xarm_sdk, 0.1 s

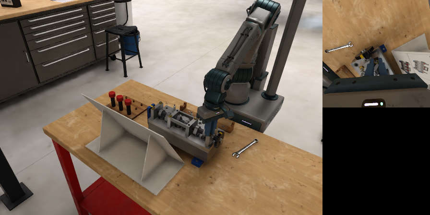R 531 102 170, 0 0 -100, 92 -40 0, 12. Base. Camera 1190 402 783, -63 -52 -58, -64 77 0
arm.set_servo_cartesian([530.7, 101.7, 169.9, 179.8, 0.0, 66.5])
arm.set_gripper_position(93)
base.move(0.0, 0.0, 0.0)

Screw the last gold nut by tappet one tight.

arm.set_servo_cartesian([530.2, 100.9, 171.8, 179.6, -0.1, 36.8])
arm.set_gripper_position(0)
